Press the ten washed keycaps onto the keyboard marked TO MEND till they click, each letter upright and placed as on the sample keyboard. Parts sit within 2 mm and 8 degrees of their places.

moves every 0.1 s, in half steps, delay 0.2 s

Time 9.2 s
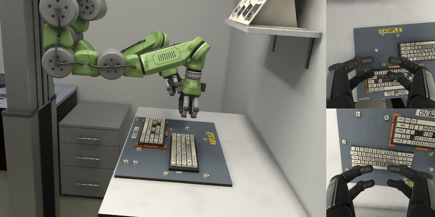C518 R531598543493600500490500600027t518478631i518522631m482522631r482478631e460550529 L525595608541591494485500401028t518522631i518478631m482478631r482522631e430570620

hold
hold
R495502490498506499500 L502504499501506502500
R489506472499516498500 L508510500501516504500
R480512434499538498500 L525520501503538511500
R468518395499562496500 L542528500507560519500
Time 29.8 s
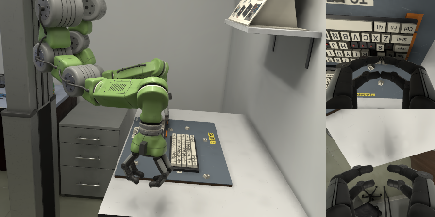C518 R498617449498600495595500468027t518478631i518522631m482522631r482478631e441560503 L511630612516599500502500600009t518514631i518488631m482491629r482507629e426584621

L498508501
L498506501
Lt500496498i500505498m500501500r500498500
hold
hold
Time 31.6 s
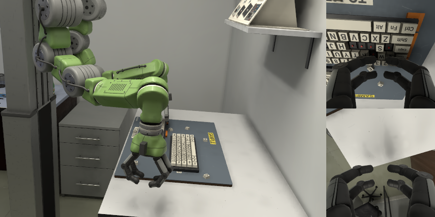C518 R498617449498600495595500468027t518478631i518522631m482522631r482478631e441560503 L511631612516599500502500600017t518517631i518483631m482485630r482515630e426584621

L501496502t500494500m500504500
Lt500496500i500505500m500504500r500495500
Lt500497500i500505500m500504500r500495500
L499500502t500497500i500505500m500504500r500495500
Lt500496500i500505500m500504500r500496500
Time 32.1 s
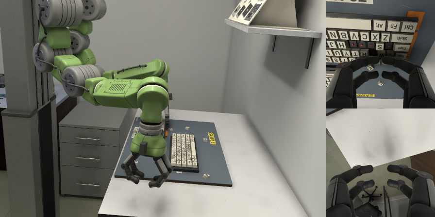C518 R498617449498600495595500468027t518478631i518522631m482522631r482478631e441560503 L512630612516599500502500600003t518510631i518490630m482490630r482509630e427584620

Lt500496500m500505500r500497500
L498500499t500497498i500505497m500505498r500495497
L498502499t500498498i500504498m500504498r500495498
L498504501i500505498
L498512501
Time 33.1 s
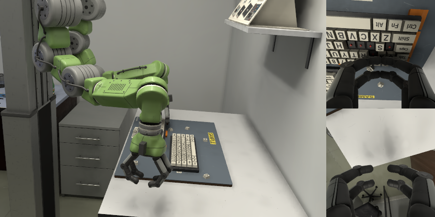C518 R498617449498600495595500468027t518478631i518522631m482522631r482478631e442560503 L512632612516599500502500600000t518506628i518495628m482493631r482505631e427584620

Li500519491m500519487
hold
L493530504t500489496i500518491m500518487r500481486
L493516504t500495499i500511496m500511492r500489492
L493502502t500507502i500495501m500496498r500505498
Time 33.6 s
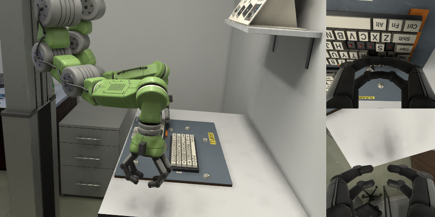C518 R498617449498600495595500468027t518478631i518522631m482522631r482478631e442560503 L512633612515599500502500600000t518506627i518495627m482494630r482504630e427584620

L498482499t500515504i500484503m500485500r500516500
L510464495501498498500t500516505i500483504m500484502r500517502
L535466481499492498500t500510502i500488502m500488502r500512501
L555482468499488498500i500495501r500506501
L555498468500488500500r500502500
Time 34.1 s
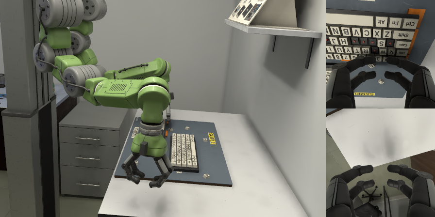C518 R499617450498600495595500468027t518478631i518522631m482522631r482478631e442560503 L514628611515599500500500600023t518520631i518481630m482481630r482519630e428583620

L542508477500492500500
L520520487
L505528497
L495528503
L495522503
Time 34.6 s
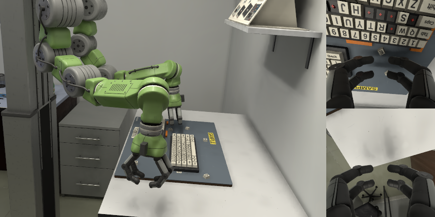C518 R499617449498600495595500468027t518478631i518522631m482522631r482478631e441560503 L525630604515599501493500600028t518522631i518479631m482478630r482522631e440582618

L498512501501498498500
hold
L499500502500500500500
hold
L498500501t500496500i500503500m500503500r500497500
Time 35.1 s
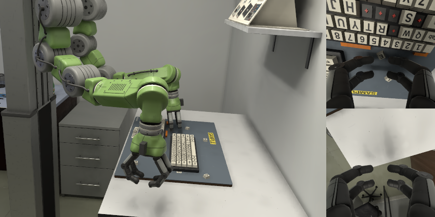C518 R498617449498600495595500468027t518478631i518522631m482522631r482478631e441560503 L525634604516599501492500600028t518522631i518479631m482478630r482522631e439583618

L498506501t500490500i500508500m500508500r500492500
L499514504t500497500i500503500m500503500r500497500
L499512504t500499498i500503498m500503498r500497498
Lt500501500i500502500m500502500r500498500
Lt500497500i500505500m500504500r500496500
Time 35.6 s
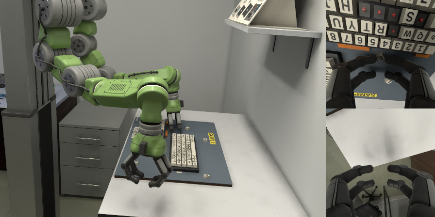C518 R498617449498600495595500468027t518478631i518522631m482522631r482478631e441560503 L525636605515599501493500600017t518516631i518483631m482483630r482517631e440583618

Lt500496501i500504501m500504501r500496501
Lt500496500i500504500m500504500r500496500
Lt500496500m500503500r500497500
Lt500499499i500503499m500502499r500498499
Lt500499498i500504497m500502498r500498498
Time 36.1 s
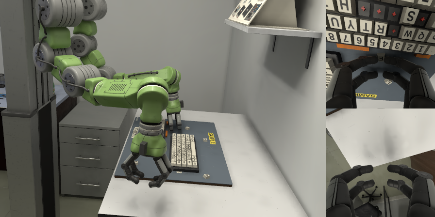C518 R498617449498600495595500468027t518478631i518522631m482522631r482478631e441560503 L525637605516599501493500600010t518513631i518487631m482488630r482512630e439583618

Lt500498498i500506497m500503498r500497498
Li500505498m500503499r500497499
hold
hold
hold
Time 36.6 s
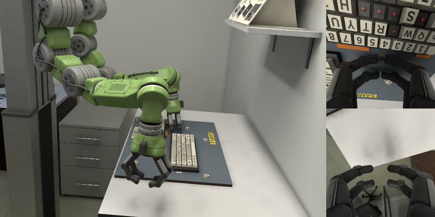C518 R498617449498600495595500468027t518478631i518522631m482522631r482478631e441560503 L525636605516599501493500600009t518514631i518488630m482492628r482508628e439583618

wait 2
L499484502
L498466501
L493452502
L480450503500504500500
L454464509500510500500
L432484513500516500500
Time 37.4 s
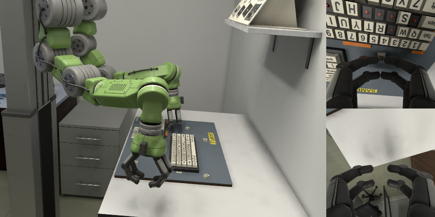C518 R499617449498600495595500468027t518478631i518522631m482522631r482478631e441560503 L524629605516599501493500600009t518514631i518488631m482492628r482508628e439582618

L436496512499514502500
L456500508499510502500
L478508504
L493514502
L499516502
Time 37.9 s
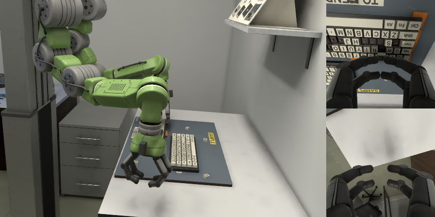C518 R498617449498600495595500468027t518478631i518522631m482522631r482478631e441560503 L511625607516599499503500600009t518514631i518488631m482492628r482508628e428582620

L499514502
L498508501
hold
hold
L498500501
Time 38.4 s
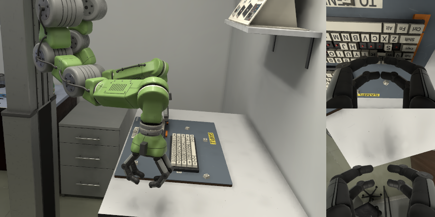C518 R499617449498600495595500468027t518478631i518522631m482522631r482478631e441560503 L510629607515599499504500600009t518514631i518488631m482492628r482508628e426583620

hold
L499506502
L498512501
L498512501
L498510501
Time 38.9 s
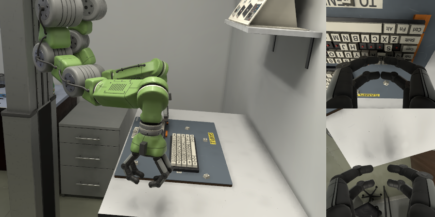C518 R498617449498600495595500468027t518478631i518522631m482522631r482478631e441560503 L510630607515599499504500600009t518514631i518488631m482492628r482508628e426583620

hold
L498502501
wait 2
L498500501t500498499i500502499
Lt500500501i500501500
Lt500501500i500499500m500499500r500501500
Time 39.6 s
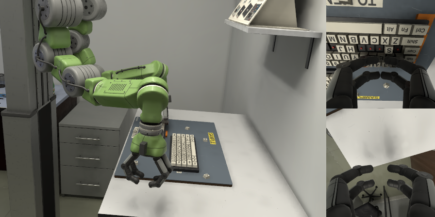C518 R498617449498600495595500468027t518478631i518522631m482522631r482478631e441560503 L510632607515599499504500600009t518514631i518489630m482492628r482508628e426583620

L498498501t500502500i500498500m500498500r500502500
L498496501t500503500i500497500m500497500r500503500
L499494502t500503500i500496500m500496500r500504500
L499494502t500501500m500495501r500505501
Lm500495502r500505502
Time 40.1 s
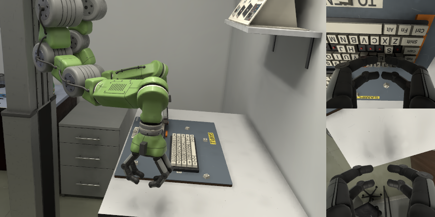C518 R498617449498600495595500468027t518478631i518522631m482522631r482478631e441560503 L510631607515599499504500600014t518516631i518486631m482490628r482510628e426583620

hold
hold
L502498501t500495500i500503500m500502501r500498501
L506496500t500494500i500505500m500504500r500496500
L506498500t500494500i500505500m500505500r500495500
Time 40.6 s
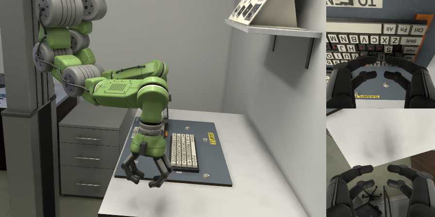C518 R498617449498600495595500468027t518478631i518522631m482522631r482478631e441560503 L510631607515599499504500600016t518517631i518484631m482484630r482515630e426583620

Lt500496500i500505500m500505500r500495500
Lt500497500i500505500m500505500r500495500
Lt500497500i500505500m500505500r500495500
L498500501t500496500i500505500m500505500r500495500
Lt500496500
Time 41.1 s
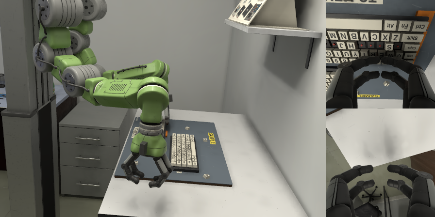C518 R498617449498600495595500468027t518478631i518522631m482522631r482478631e441560503 L512631607515599499504500600001t518509631i518492631m482491631r482508631e427583620

L498502501t500497498i500506497m500506497r500494497
L498504501i500505497m500505497r500495497
L498510501
L497520503
L495528503t500493496i500511494m500511493r500489493
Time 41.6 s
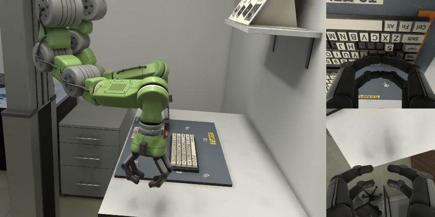C518 R498617449498600495595500468027t518478631i518522631m482522631r482478631e441560503 L511631607515599499504500600000t518506630i518494631m482494631r482506631e427583620

L491536504t500489494i500517490m500518488r500482488
L491536504t500487493i500520488m500520485r500480485
Li500519490
Lt500488495
Lm500519486
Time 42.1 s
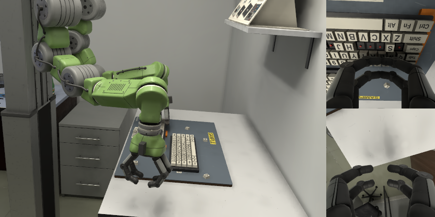C518 R498617449498600495595500468027t518478631i518522631m482522631r482478631e442560503 L512633607516599500504500600000t518505627i518495627m482495630r482505630e427583620

L491530504t500489495r500481486
L491516504t500495498i500511495m500511491r500489491e487510502
L493500504t500507503i500496501m500496498r500504498e489506501
L501478504501504498500t500515503i500484503m500484500r500516500e500500500
L518458503499512496500t500516504i500483503m500484502r500516501e520494497
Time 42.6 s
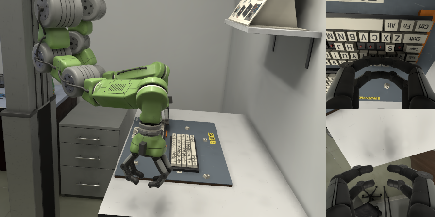C518 R498617449498600495595500468027t518478631i518522631m482522631r482478631e442560503 L511633607515599499504500600000t518506627i518495627m482495629r482505630e428584620

L555462506499528498500t500510501
L591480508500544500500t500504501
L619492512500556500500t500501500
L624498511501558498500
L597502510501546498500
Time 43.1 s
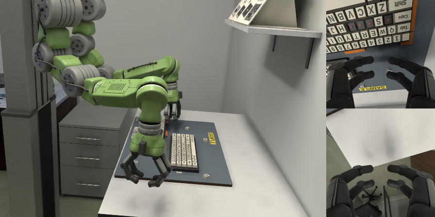C518 R498617449498600495595500468027t518478631i518522631m482522631r482478631e441560503 L526626608514599496528500596028t518522631i518478630m482479631r482521630e439582619

L558510507499530498500
L522522504499514498500
L501532502
L496530501
L498526501
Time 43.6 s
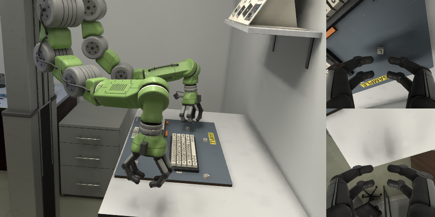C518 R499617450498600495595500468027t518478631i518522631m482522631r482478631e441560503 L544630609512599491556501583028t518522631i518478631m482478631r482522630e460578619

hold
hold
hold
hold
hold
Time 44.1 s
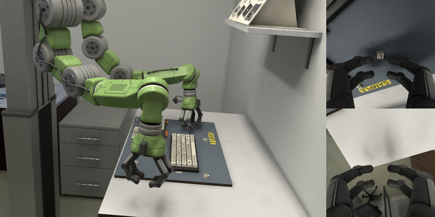C518 R499617449498600495595500468027t518478631i518522631m482522631r482478631e441560503 L544634610513599491555500583028t518522631i518478631m482478631r482522630e459579619

L498500501
L498504499t500493500i500506500m500506500r500495500
L498512499t500488500i500511500m500511500r500489500
L498514499t500498499i500502499m500502499r500498499
Lt500499498i500502498m500503498r500497498
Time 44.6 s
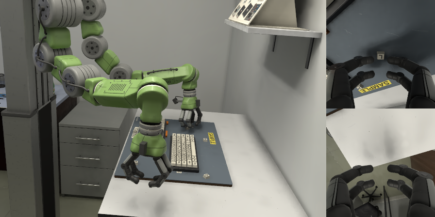C518 R498617449498600495595500468027t518478631i518522631m482522631r482478631e441560503 L544635609513599491555500583022t518518631i518481631m482481631r482519630e459579619

L498502501t500499500i500504500m500504500r500496500
Lt500498501i500504501m500504501r500496501
Lt500497501i500504501m500504501r500496501
Lt500499500i500501500m500501500r500499500
Lt500498498i500503498m500503498r500497498
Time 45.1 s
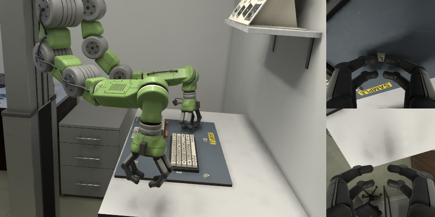C518 R498617449498600495595500468027t518478631i518522631m482522631r482478631e441560503 L544637609513599491555500583011t518514631i518487630m482488631r482512630e459580619

hold
Lt500497499i500504498m500503499r500497499
hold
hold
Lt500498499
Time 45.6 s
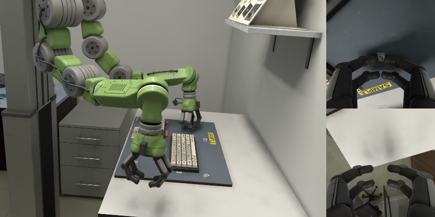C518 R498617449498600495595500468027t518478631i518522631m482522631r482478631e441560503 L544637609513599491555500583010t518513630i518488630m482492629r482509629e459580619

hold
L498492501
L498478501
L498462499
L495448496
L479450486500494500500
L457464469500484500500
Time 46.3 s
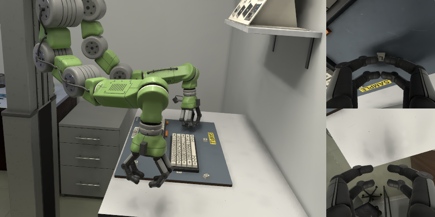C518 R499617449498600495595500468027t518478631i518522631m482522631r482478631e441560503 L544632609513599491555500583009t518513631i518488630m482492629r482508629e459579619

L430482446500472500500
L409494427500464500500
L395500417499460502500
L389500415499458502500
L398500420499460502500e437506502
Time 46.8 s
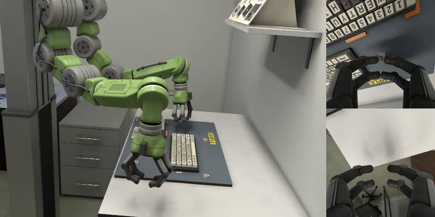C518 R498617449498600495595500468027t518478631i518522631m482522631r482478631e441560503 L530624598515599494539499592009t518513631i518488630m482492629r482508629e447580616

L411502432498466501500e453504505
L435502452498476501500e469502506
L462502472499486502500
L484508489499494502500
L494516498
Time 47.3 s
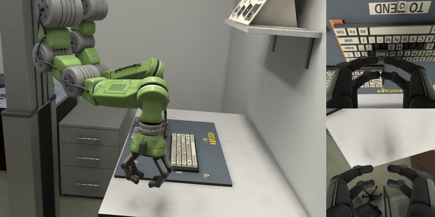C518 R498617449498600495595500468027t518478631i518522631m482522631r482478631e442560503 L506624579517599499507499600009t518513631i518488630m482492629r482508629e431582617

L498520501
L498520501
L498514501
L498506501498500499500
hold
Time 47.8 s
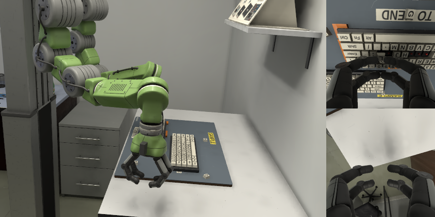C518 R498617449498600495595500468027t518478631i518522631m482522631r482478631e441560503 L504629578516599500505499600009t518513631i518488630m482492629r482508629e430582617

L499500502
hold
L499502502
L499506502
L499510502
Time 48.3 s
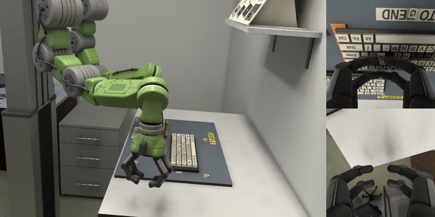C518 R498617449498600495595500468027t518478631i518522631m482522631r482478631e441560503 L504630578516599499505500600009t518513631i518488630m482492629r482508629e430583617

L499512502
L499508502
L498504501t500497499i500505498m500501499r500499500
hold
hold
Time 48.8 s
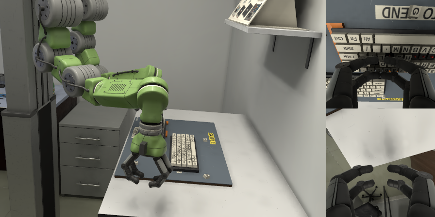C518 R498617449498600495595500468027t518478631i518522631m482522631r482478631e441560503 L505632578516599499505500600009t518513631i518488630m482492629r482508629e430583617

L497500503t500498499i500502499
Lt500500499i500501500m500500501r500501500
L498500501t500501500i500499500m500499500
L498498501t500502500i500498500m500498500r500502500
L498496501t500503500i500497500m500497500r500503500
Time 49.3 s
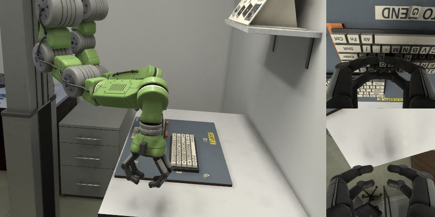C518 R498617449498600495595500468027t518478631i518522631m482522631r482478631e441560503 L505632578516599499505500600009t518513630i518488630m482492629r482508629e430583617

L498492501t500504500i500496500m500494500r500505500
Lt500502500i500498500m500494501r500506501
Lm500495501
Lt500499500m500497501r500503501
Lm500498501
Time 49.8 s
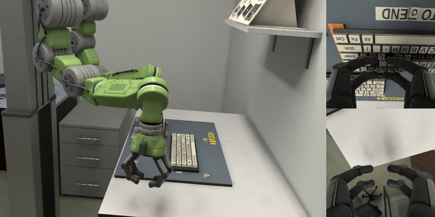C518 R498617449498600495595500468027t518478631i518522631m482522631r482478631e441560503 L504631578516599499505500600017t518517630i518484630m482486629r482514629e429583617

L499498502t500496500i500502500m500502501r500498501
L504498501t500494501i500505501m500504501r500496501
L506498502t500495500m500505500r500496500
Lt500496500i500505500m500505500r500495500
L499498502t500496500i500506500m500505500r500495500
Li500506500m500505500r500495500
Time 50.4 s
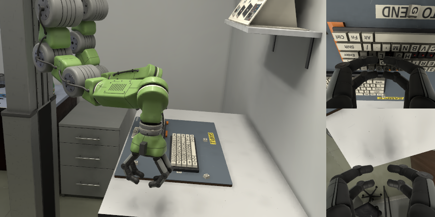C518 R498617449498600495595500468027t518478631i518522631m482522631r482478631e441560503 L505631578516599499505500600007t518511631i518488631m482488631r482512631e430583617

Lt500496500i500505500m500505500r500495500
L498500501t500500499i500501499m500501499r500499499
Lt500496497i500507496m500506496r500494496
L499502502t500498498i500505497m500504498r500496498
L499504502t500497498i500505497m500505498r500495498
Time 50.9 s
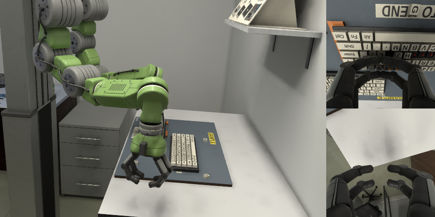C518 R498617449498600495595500468027t518478631i518522631m482522631r482478631e441560503 L505631578516599499505500600000t518507630i518494631m482494630r482507630e430583617

L497512503t500498499i500503498m500503499r500497499
L495520503
L494528505t500496499i500506498m500506497r500494497
L494536505t500492496i500513493m500513491r500487491
L492534506t500488494i500519489m500519486r500481486
